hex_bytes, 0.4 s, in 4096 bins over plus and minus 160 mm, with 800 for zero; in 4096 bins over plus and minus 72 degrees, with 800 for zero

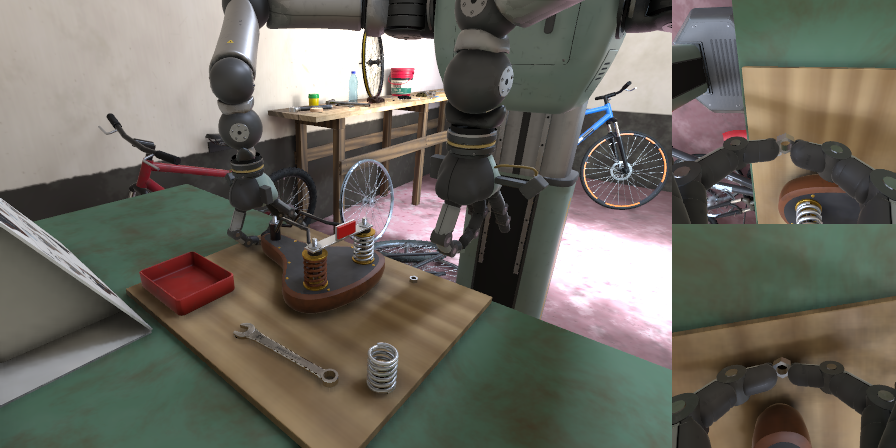R -155 350 718, 6 100 7, 70 -9 71, 7, tips 0 -14 129, 23 93 136, 0 11 130, -23 94 136. L 181 258 506, 6 100 8, -71 10 -69, 7, tips 0 14 129, 23 -94 136, 0 -11 131, -23 -94 136. Base. Camera 368, 0 40 92, 100 0 0

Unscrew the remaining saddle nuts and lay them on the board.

7FE7FC82B800800800F8680080080080080080080080080080080080082584AB898048017F1F858008008008007EF7F6800800800800800800800800800
